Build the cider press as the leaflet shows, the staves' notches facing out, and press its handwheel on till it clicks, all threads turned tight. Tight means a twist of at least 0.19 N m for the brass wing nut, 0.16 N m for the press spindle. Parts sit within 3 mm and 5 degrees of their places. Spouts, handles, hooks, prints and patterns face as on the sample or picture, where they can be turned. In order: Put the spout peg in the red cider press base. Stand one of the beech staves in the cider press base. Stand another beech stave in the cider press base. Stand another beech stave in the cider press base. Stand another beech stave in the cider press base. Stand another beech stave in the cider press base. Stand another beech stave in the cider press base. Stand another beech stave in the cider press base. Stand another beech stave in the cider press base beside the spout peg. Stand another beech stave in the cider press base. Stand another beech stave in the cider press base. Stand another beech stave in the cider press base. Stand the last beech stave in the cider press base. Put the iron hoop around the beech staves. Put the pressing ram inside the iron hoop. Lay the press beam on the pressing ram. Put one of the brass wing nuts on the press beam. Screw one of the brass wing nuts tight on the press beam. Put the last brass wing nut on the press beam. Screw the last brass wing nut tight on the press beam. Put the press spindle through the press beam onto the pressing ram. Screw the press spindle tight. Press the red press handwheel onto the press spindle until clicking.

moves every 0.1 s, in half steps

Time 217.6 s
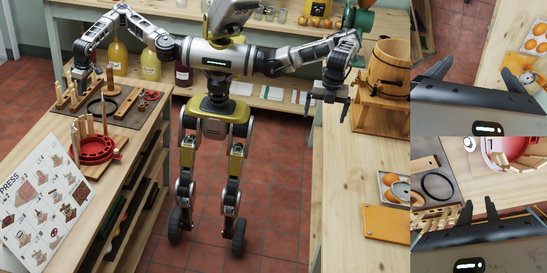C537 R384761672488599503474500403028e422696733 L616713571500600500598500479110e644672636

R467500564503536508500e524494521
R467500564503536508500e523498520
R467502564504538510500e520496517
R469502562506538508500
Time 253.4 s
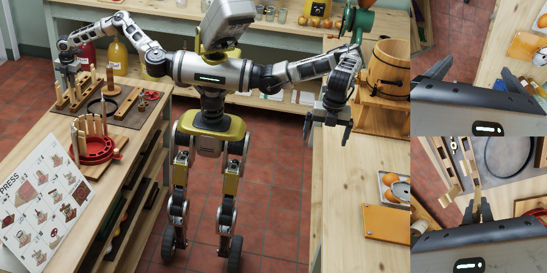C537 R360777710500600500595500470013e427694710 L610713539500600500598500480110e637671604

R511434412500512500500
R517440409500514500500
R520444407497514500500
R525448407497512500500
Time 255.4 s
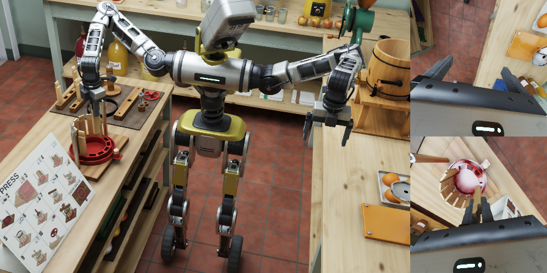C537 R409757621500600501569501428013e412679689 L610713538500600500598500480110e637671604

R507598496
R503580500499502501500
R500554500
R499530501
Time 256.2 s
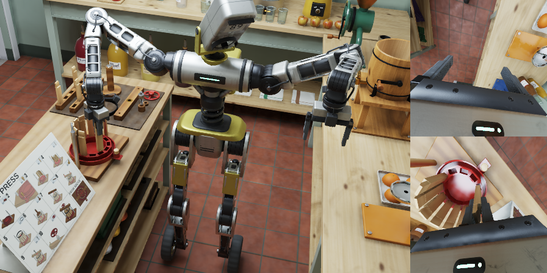C537 R410777620500600500568500426013e406682681 L610713538500600500598500480110e637671604

R501518499
R501530499
R500538500
R500536500
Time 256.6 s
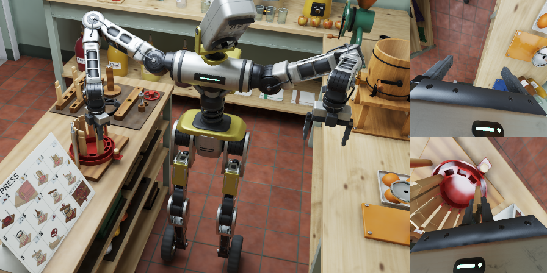C537 R411782620500600500568500426013e403685678 L610713538500600500598500480110e637671604

R500528500
R500516500
hold
hold
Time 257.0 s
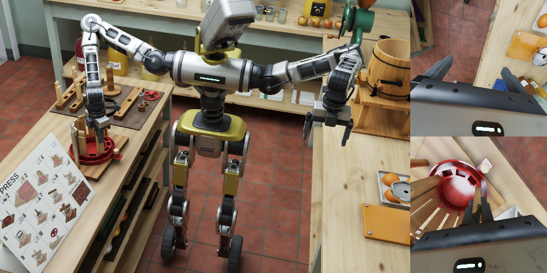C537 R411786620500600500568500426013e402687677 L610713538500600500598500480110e637671604

R500500500500500500515
hold
hold
hold
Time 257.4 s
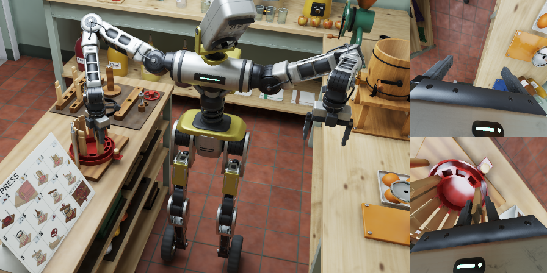C537 R411786620500600500568500426028e402687677 L610713538500600500598500480110e637671604

R501498501
R501486501
R500470500
R500446500
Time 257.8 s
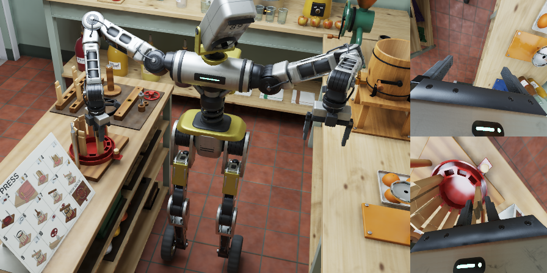C537 R411782620500600500568500426028e403685678 L610713538500600500598500480110e637671604

R496428504500498500500
R477424520500494500500e541466547
R459434538501490499500
R442450558501490499500
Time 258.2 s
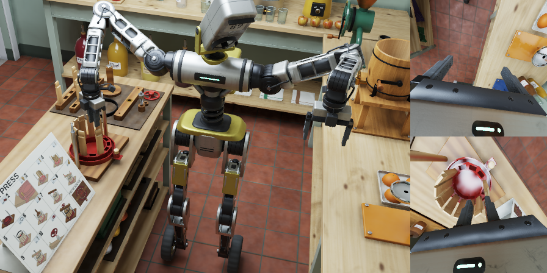C537 R405767626500600500571500430028e412678687 L610713538500600500598500480110e637671604

R435466571500488500500
R432476579500486500500
R433484583500486500500
R438492588500486500500
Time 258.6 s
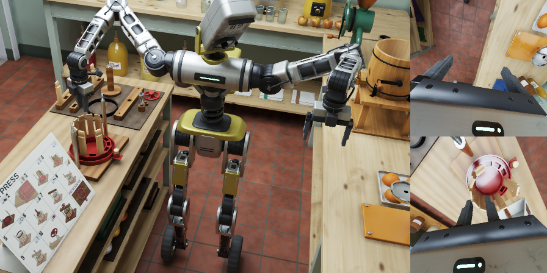C537 R390762643500600500577500437028e423674697 L610713538500600500598500480110e637671604

R441496590500486500500
R445498592501484501500
R448500595503484500500
R452504596503486500500e521522527
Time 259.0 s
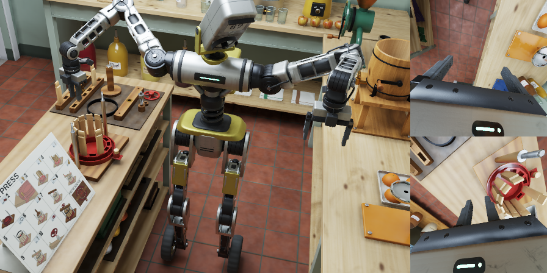C537 R380762661500600500583500445028e429676704 L610713538500600500598500480110e637671604

R455506596500486500500
R460508599500484500500
R462510600501484501500
R466512602501486501500
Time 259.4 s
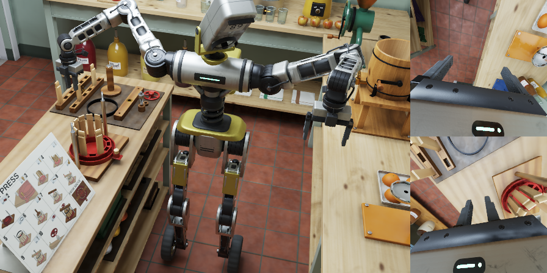C537 R370764685500600500589500455028e433682709 L610713538500600500598500480110e637671604

R469514602501486501500
R473516603501486501500
R479518603503486500500
R484520603501486499500
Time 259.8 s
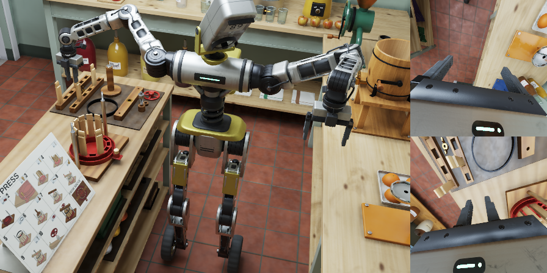C537 R365767708501600500593500464028e434689712 L610713538500600500598500480110e637671604

R486524602500486500500
R491528596501488501500
R497530585501490501500
R499528558501492501500
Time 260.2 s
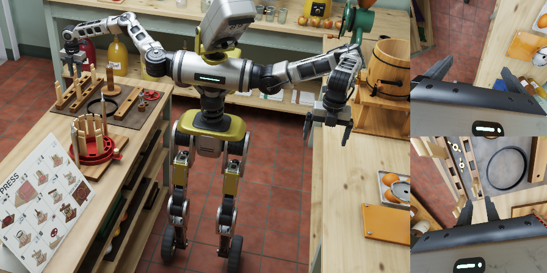C537 R364773727500600500596500472028e432698714 L610713538500600500598500480110e637671604

R500522531
R499512513501498499500
hold
R500500500
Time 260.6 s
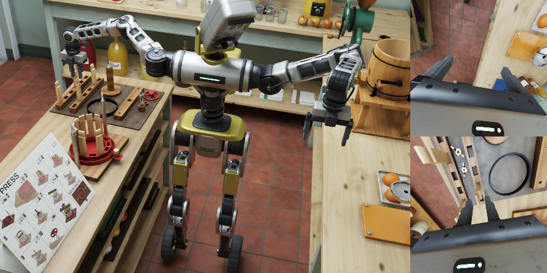C537 R364776730501600500596499474028e431702713 L610713538500600500598500480110e637671604

hold
R500500500
R499508499500500503500
R499518496
R500536497
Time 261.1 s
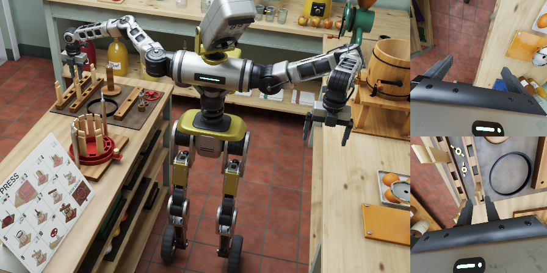C537 R364778729500600500596500474028e431702714 L610713538500600500598500480110e637671604

R500550500
R500556500
R500554500
R500542500
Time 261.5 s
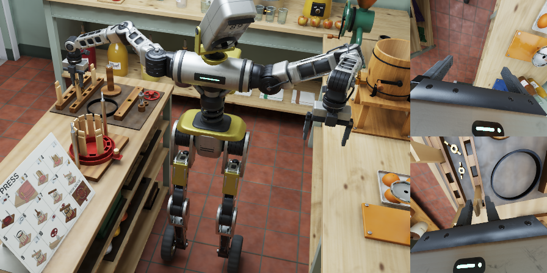C537 R364787729500600500596500474028e430709713 L610713538500600500598500480110e637671604

R500526500
R500512500
hold
R500500500
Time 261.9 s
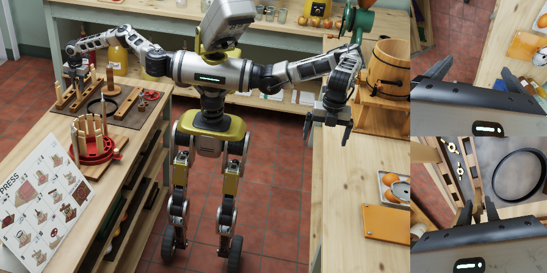C537 R364792729500600500596501474028e429712713 L610713538500600500598500480110e637671604

R500500500500500500472
hold
hold
hold
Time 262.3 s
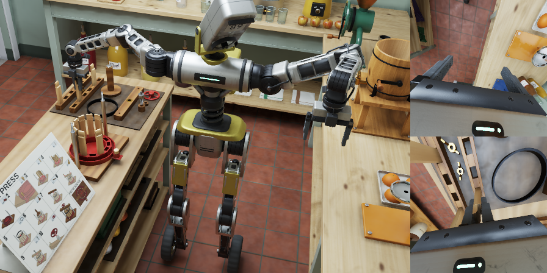C537 R364792729500600500596500474013e429712713 L610713538500600500598500480110e637671604

R500496500
R500484500
R500468500500502500500e504474504
R500446497500504500500e508458503
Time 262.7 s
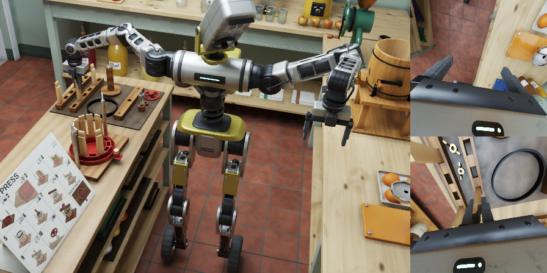C537 R364790729500600500596501473013e430709713 L610713538500600500598500480110e637671604

R500428489500508500500e508446503
R497416469500514500500e513442501
R496412445500520500500e513440499
R497420424499522501500e511436494
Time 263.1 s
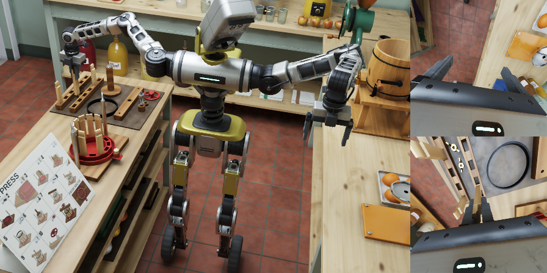C537 R363772723499600501593501464013e432697713 L610713539500600500598500480110e637671604

R500432412497524500500
R503442404499524499500
R507450400500524500500
R513456397500526500500
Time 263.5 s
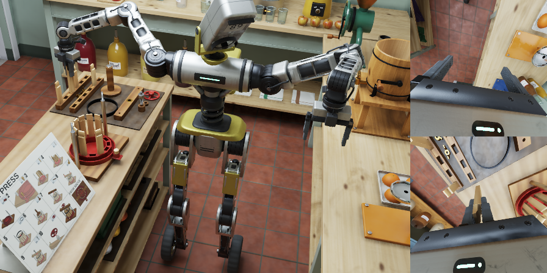C537 R363760705499600501587501450013e433684710 L610713538500600500598500480110e637671604

R517460395497526500500
R520464395497526500500
R524468397500526500500
R528472395500528500500e492458469
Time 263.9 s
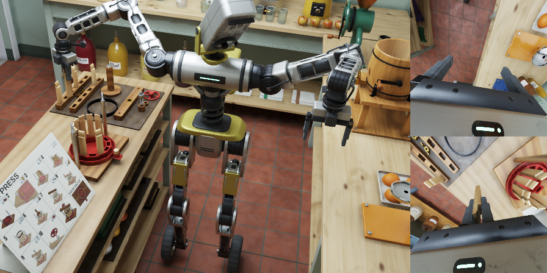C537 R368751680499600501574501432013e433675706 L610713539500600500598500480110e637671604

R533476394499528499500e490460467
R537478395499526499500
R541480397499526499500e486482477
R545484398497526500500e480510492
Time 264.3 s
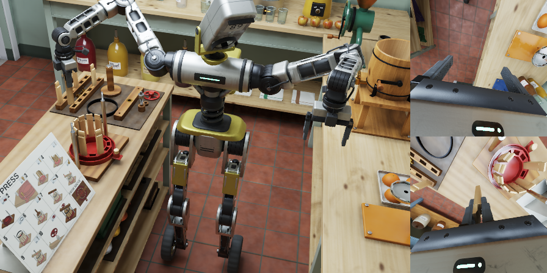C537 R376746657500600501559501419013e430668699 L610713538500600500598500480110e637671604

R548486401499526501500e470532501
R552488402500526500500e463528491
R557490404499526499500e465506473
R562496407499526499500e466492460
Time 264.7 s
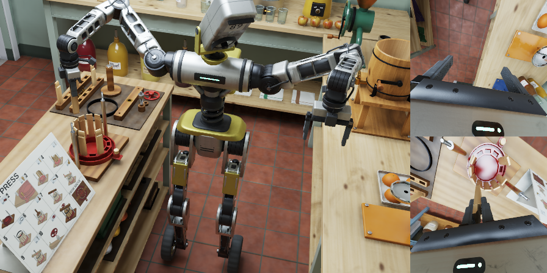C537 R387743636499600501543501410013e423672696 L610713539500600500598500480110e637671604

R565500410499526499500
R564508419499522499500
R557518435500518500500
R537532460500516500500
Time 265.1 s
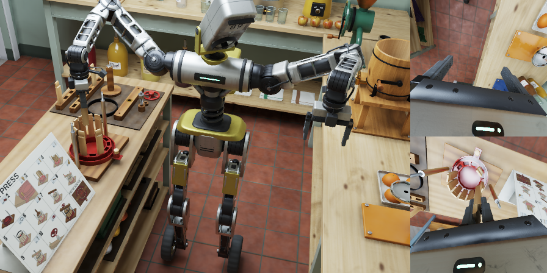C537 R400745619500600502528502404013e415671686 L610713538500600500598500480110e637671604

R518548482497512500500
R504574496497506500500
R499594499
R499602499500502500500
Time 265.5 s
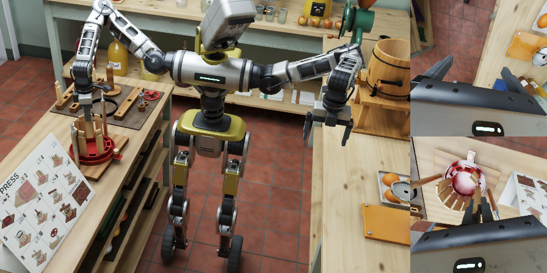C537 R402760616500600501522501402013e410674681 L610713539500600500598500480110e637671604

R500594500
R500570503500500500500
R500544503
R500520500
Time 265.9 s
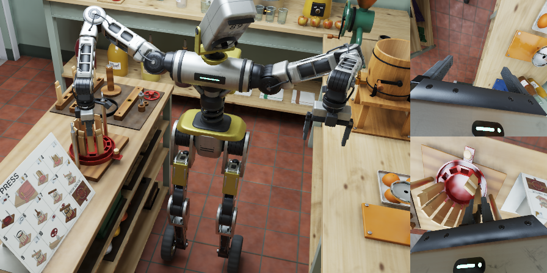C537 R403775617500600501522501402013e404679675 L610713538500600500598500480110e637671604

hold
hold
hold
R501508499
R501520499497500500500
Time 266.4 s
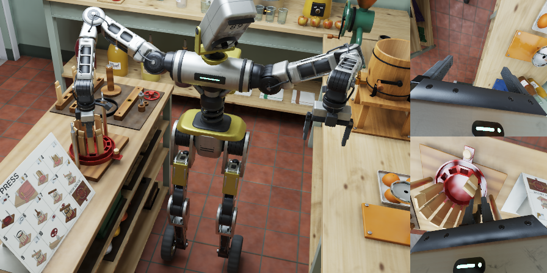C537 R403777616500600501522501402013e404680675 L610713538500600500598500480110e637671604

R501532499
R500538500
R500538500
R500530500
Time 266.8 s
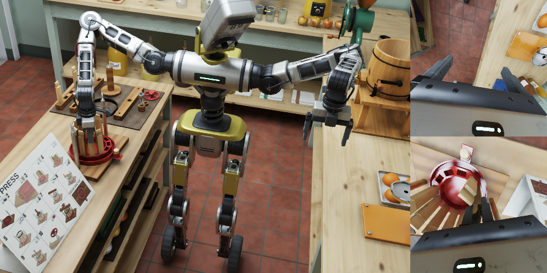C537 R403785616500600499522499402013e401683672 L610713538500600500598500480110e637671604

R500516500
hold
hold
R500502500500500500515
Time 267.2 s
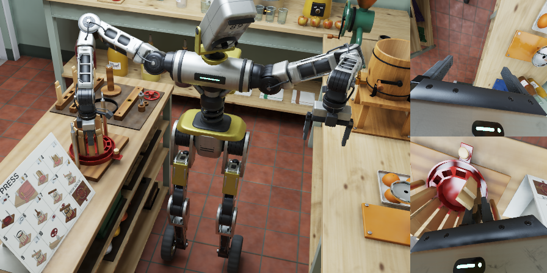C537 R403787616500600499522499402013e401685671 L610713538500600500598500480110e637671604

hold
hold
hold
R500492500
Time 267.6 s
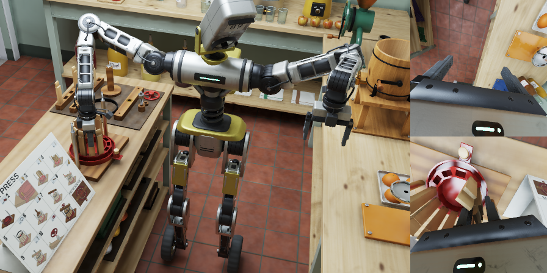C537 R403787616500600500522500402028e401685671 L610713538500600500598500480110e637671604

R500480500
R500460500
R500440500500502500500
R493430510500508500500
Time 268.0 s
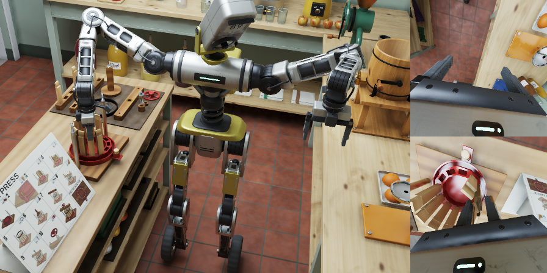C537 R403777616500600499520499402028e404680674 L610713538500600500598500480110e637671604

R477434528500520500500
R463446545500530500500
R453460555500536500500
R448474561501536499500
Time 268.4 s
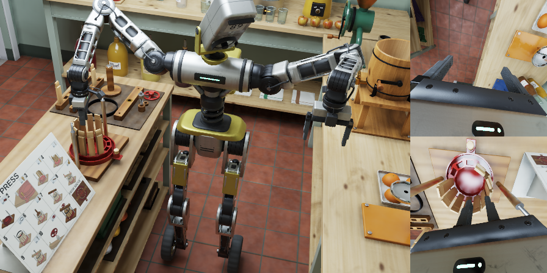C537 R396767625500600499501499400028e413671682 L610713538500600500598500480110e637671604

R448484564501536499500
R446492565500536500500
R446500565500536500500
R449514562500534500500
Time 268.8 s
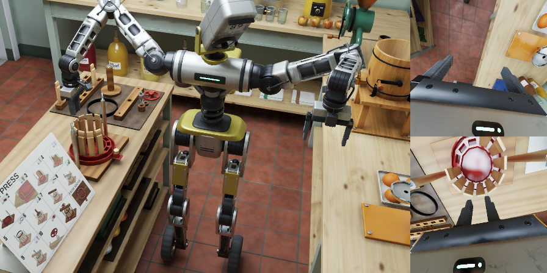C537 R384765639500600499474499403028e418669688 L610713538500600500598500480110e637671604

R455532554501532501500
R467538538501526501500
R483534520501518501500
R493522507500510500500
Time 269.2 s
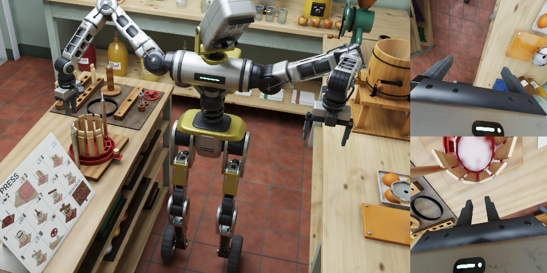C537 R377772647500600500455500411028e416671688 L610713538500600500598500480110e637671604

R499512501
R500502500
hold
hold
B496500500
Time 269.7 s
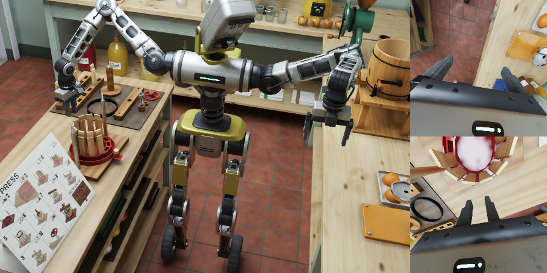C537 R377773648500600500455500411028e416671687 L610713538500600500598500480110e637671604

B487500500
B473500499
B459500498
B449500498
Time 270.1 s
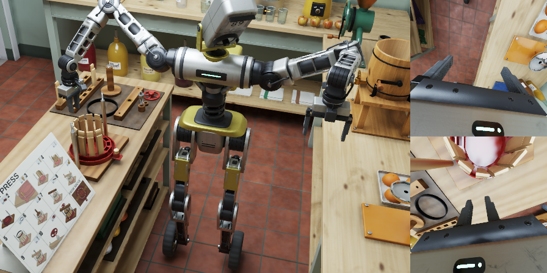C537 R379773658500600500455500411028e418671698 L611714548500600500598500480110e639671614

B442500498
B439500498
B439500498
B444500498
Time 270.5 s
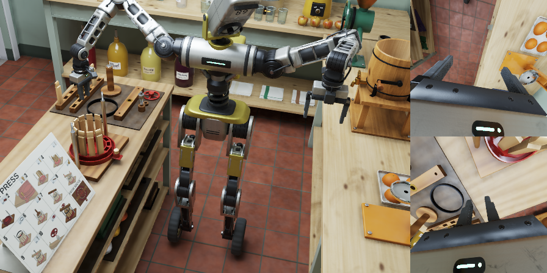C537 R385773684500600500454500411028e424671724 L616713573500600500598500479110e644671638

B452500498
B463500498
B476500499
B489500500
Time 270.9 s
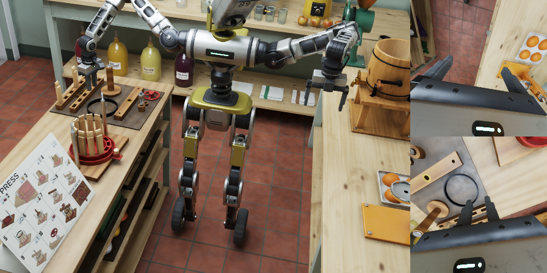C537 R388773702500600499454499411028e427671741 L619713590500600500598500479110e647671654

hold
hold
hold
hold
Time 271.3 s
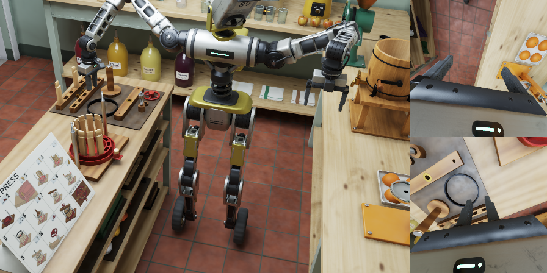C537 R388773702500600500454500411028e427671741 L619713590500600500598500479110e648671655

hold
hold
R494498508500504500500
R489498520500512500500
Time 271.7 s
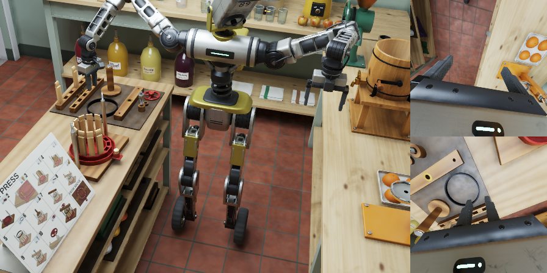C537 R388773703500600500453500412028e428671742 L619713590500600500598500479110e648671655

R477496537500522500500
R470494549500530500500
R465494558500534500500
R463494559500538500500
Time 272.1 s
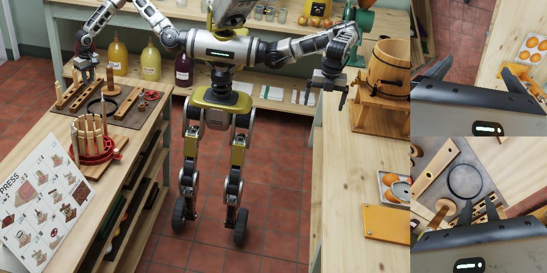C537 R381772714500600500433500426028e429672744 L619713590500600500598500479110e648671655

R463494559500538500500
R465496558500538500500
R466496557500538500500
R466496557501538501500
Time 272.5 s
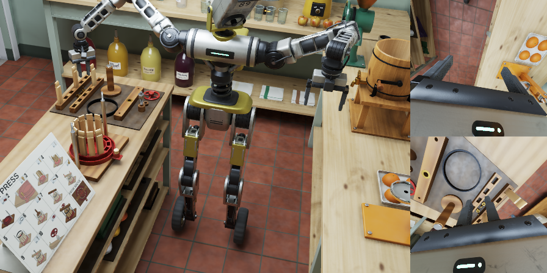C537 R373770727500600499415500448028e429674746 L619713590500600500598500479110e648671655

R466498557503538500500
R466498554500538500500
R466498554500538500500
R466500557500538500500
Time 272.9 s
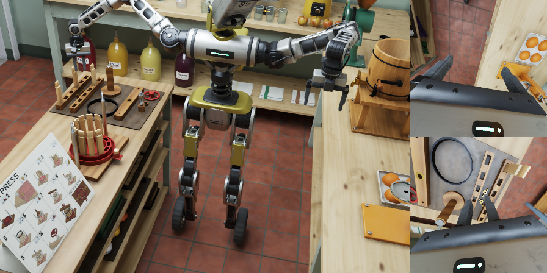C537 R366770739500600500403500474028e428677746 L619713590500600500598500479110e648671655

R466502557500538500500
R465502558501538501500
R465504558501538501500
R465508558500538500500
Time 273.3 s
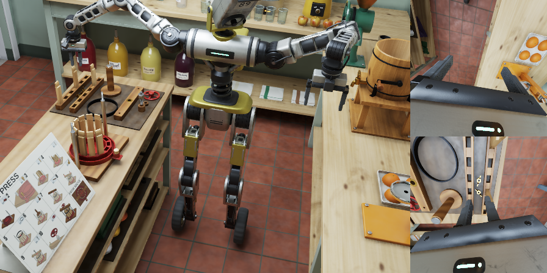C537 R360771750500600500400500499028e424683746 L619713590500600500598500479110e648671655

R465514555500536500500e476556499
R467520552500534500500e479566501
R479522535503524500500e486552500
R490520518503514500500e492534500
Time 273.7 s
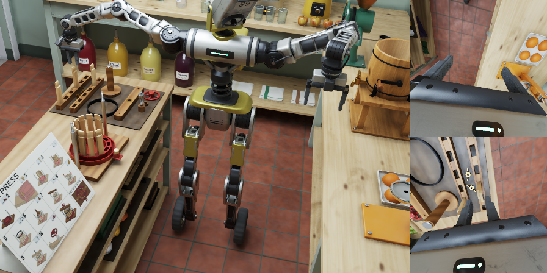C537 R353774760500600500403500523028e420695746 L619713590500600500598500479110e648671655

R496512507501508501500
hold
R500500500500500500500
hold
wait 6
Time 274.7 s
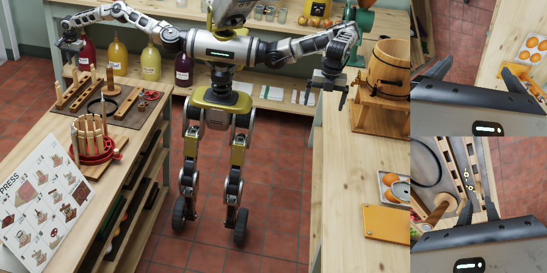C537 R353776761500600500404500526028e419697746 L619713590500600500598500479110e648671655

R500508497
R499520496
R499536496
R499550499
